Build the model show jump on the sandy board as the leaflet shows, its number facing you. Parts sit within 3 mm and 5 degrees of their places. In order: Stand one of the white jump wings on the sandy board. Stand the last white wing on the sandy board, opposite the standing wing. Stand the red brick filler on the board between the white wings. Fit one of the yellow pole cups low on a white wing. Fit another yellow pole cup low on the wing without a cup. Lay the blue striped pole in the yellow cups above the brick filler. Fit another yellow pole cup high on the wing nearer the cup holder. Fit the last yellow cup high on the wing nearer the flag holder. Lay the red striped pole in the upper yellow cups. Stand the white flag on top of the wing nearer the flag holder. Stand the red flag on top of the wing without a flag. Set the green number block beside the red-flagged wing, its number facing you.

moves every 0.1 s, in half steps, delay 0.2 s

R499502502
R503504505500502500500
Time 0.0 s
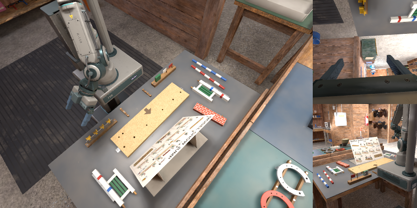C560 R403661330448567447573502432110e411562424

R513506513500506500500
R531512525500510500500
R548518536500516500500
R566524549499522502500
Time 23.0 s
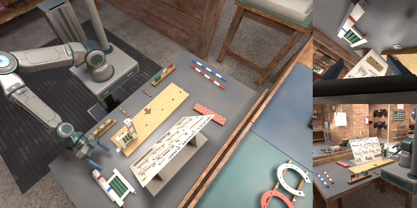C560 R429705292566564461501552586110e337618369

R476510475518528478500
R475510477518528478500
R474508479518528478500
R472508477516528480500
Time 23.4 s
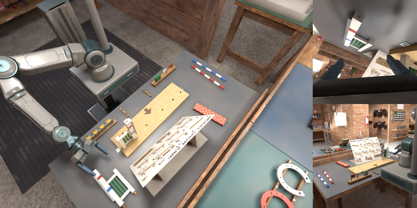C560 R424707286567558454529536589110e333625370

R473510476518528478500
R473512476516528477500
R475512477515528479500
R476514475514526480500
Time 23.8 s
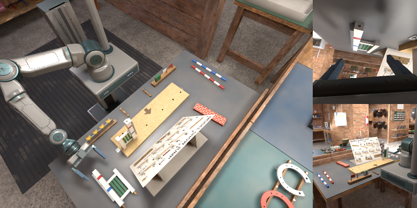C560 R420709282566555449548522585110e330631372

R485518477514522483500
R491522480510516488500
R499520486505510491500
R504518493501506496500
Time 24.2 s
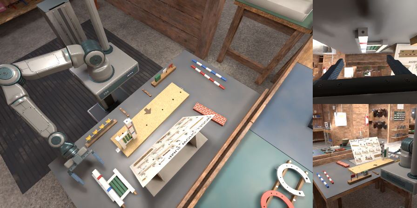C560 R415712276564551442565503576110e327639372

R502512494
R501506498500500500500
hold
hold
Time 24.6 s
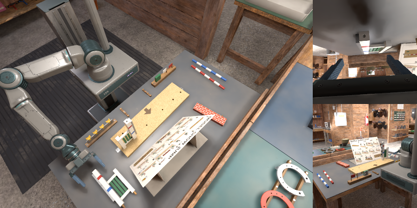C560 R416715274563550441568501573110e327643371

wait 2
R501506498500500500460
R504512495500500500460
R508520491500502500460
R510526490500502500483
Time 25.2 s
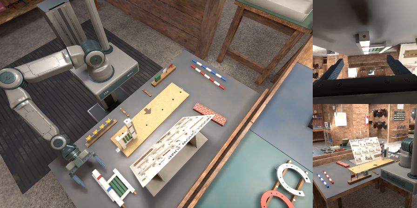C560 R416715274563550441568501573105e327644370

R514528489
R513528487
R512526489501500498500
R510526490
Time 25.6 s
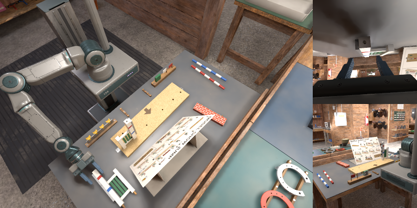C560 R418719272563550440569500573057e329648367

R510522490
R509522492
R507516495
R503512497
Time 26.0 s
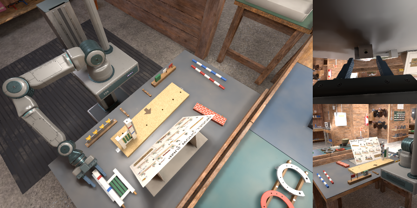C560 R420725269563550441569499573057e331652364

hold
hold
hold
R499500502500500500460
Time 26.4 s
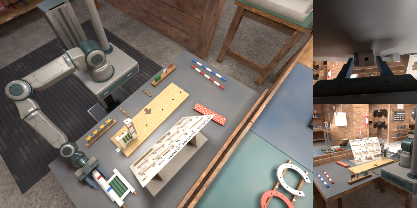C560 R422727268563550441569500573057e332655363

R499500502500500500460
R499502502500500500460
R499502502500500500470
hold
R499496502
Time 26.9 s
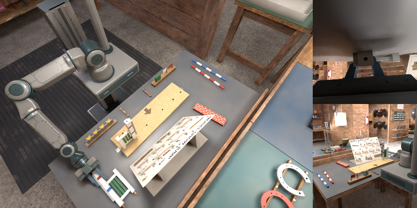C560 R422727268563550441569500573031e332655363

R499490502
R499474502
R498460506502500501500
R494438511504498501500
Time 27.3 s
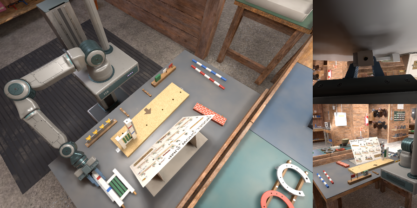C560 R422726268563550441569500573031e332653363

R492422516509498502500
R491408521512498502500
R494398526513498503500
R497392529516496503500
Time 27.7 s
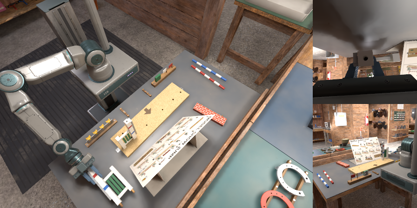C560 R421715270563553443568498573031e334639364

R502390530517496504500
R510392529519496505500
R517394530518498507500e595380523
R524396530518498507500
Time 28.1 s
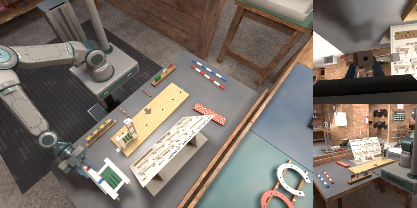C560 R421691276562561452566491574031e343611369

R532400534518496507500
R542404534519496508500
R553410533520496511500
R563416533520496511500e598452513
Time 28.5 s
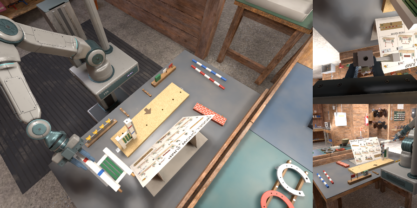C560 R427670282560570461565485574031e360587378

R572424535520496511500
R578434538520496511500
R584442540521496512500
R590450542520496514500
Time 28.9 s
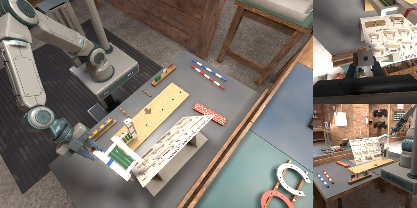C560 R441653289555579474565479573031e379575384

R591456543520496514500
R592464549520496516500e557510469
R592472555520496516500e553514463
R590480560519496518500e556518460
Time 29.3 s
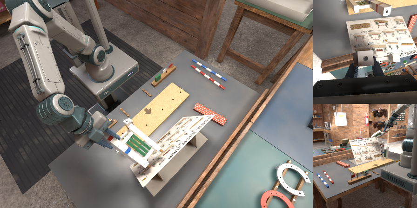C560 R459643297547587487565475572031e393572386

R588488566520494519500
R584498574522494520500
R579506580519496521500e580516475
R570514582516496521500e596510496
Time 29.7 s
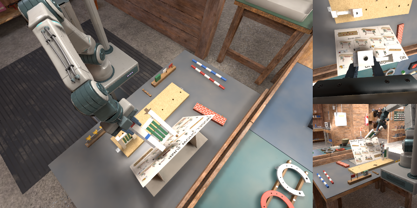C560 R478639309535594502566474571031e403573383

R561518583516494521500e606510512
R554526585515494520500e610514520
R550532587514496521500e608516529
R548536593512496523500e609520534
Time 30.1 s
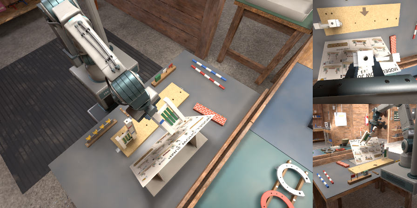C560 R491642323522597513568475569031e419573385

R545540596512494523500e612524540
R543546599511494524500e611532547
R540546600511496524500e610538551
R537550600511496524500e609546553
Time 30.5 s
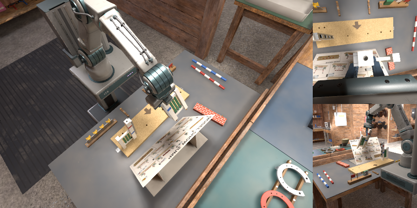C560 R502650343504597524569480570031e438574395

R536550599508494525500e607552559
R533552599508494525500e606560563
R532552601508496525500e602568568
R530554596507496523500e596576566
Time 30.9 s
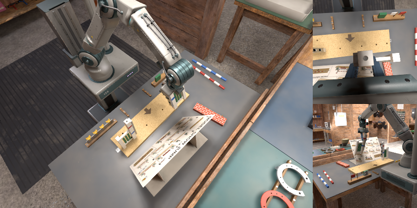C560 R509660363486594530570488571031e456580408

R528554590504496524500e587582561
R522552575503496518500e575580551
R516548557504498514500e560570534
R508540535502500510500e544554513
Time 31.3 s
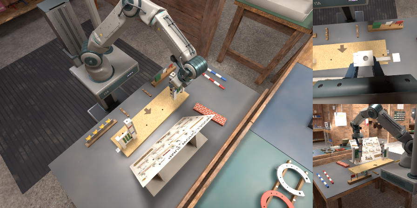C560 R516671382469589534569496572031e472591424

R503528518e528538497
R499518507
hold
R497502500
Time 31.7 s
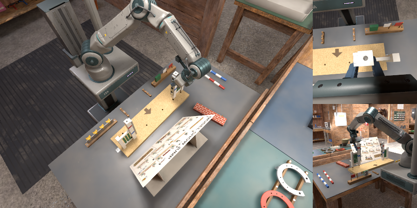C560 R518678388464587535569499573031e479600431

hold
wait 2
R499504502500498500500
R499508502498496499500
R499512502
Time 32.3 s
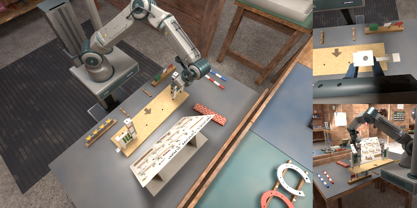C560 R518679388464587535569499573031e480600431

R497514503
R499518502
R499518502
R499518502
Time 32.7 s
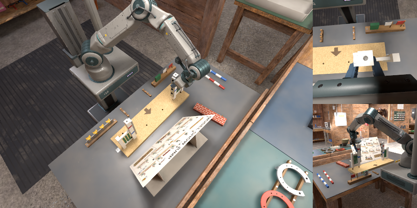C560 R518681388464587533567500574031e480601431

R497522503
R497520503
R497514500
R497508500
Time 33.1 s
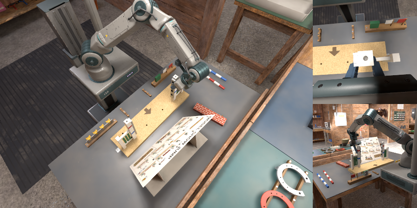C560 R518685388464587534568499574031e481602431

hold
hold
R499504502497498500526
hold
hold
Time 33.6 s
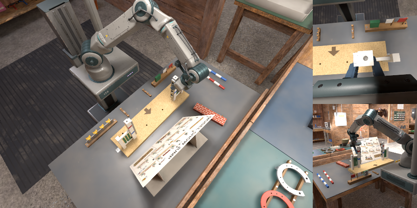C560 R518686388464587534568499574031e482603431

R496500502500500500500
R497498500
R501492498
R505484494
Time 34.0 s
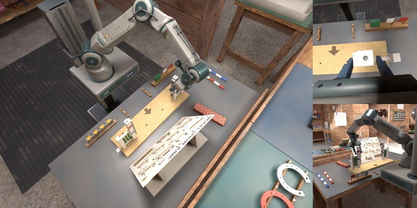C560 R518687388464587533567500574057e482603431

R508474491
R512468489
R512466489
R510472490
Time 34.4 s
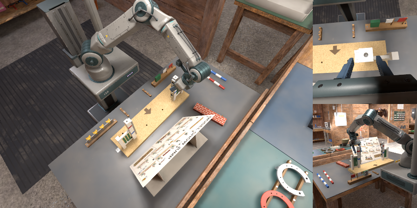C560 R519684387464587533567500574057e482603430

R506480492e516522480
R503488497
hold
R499498502
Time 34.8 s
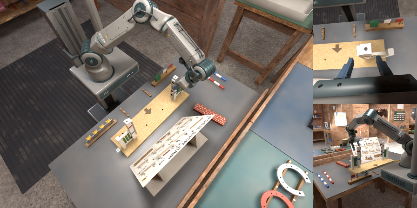C560 R522677384464587533567500574057e482603428

hold
hold
hold
R496498502
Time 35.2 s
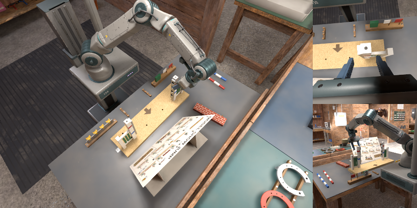C560 R522677384464587533567500574057e482603428

R497488503e513504484
R497470503e513486484
R499456502e511472483
R497446500e510468482
R497446500e510470482
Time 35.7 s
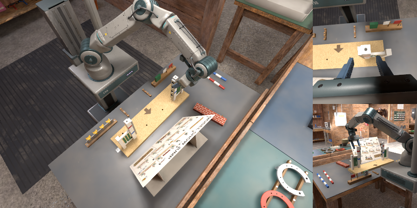C560 R522672384464587533567500574057e482600428

R496452502e511472483
R497460503e513476484
R497462503e514476483
R497458503e514476483
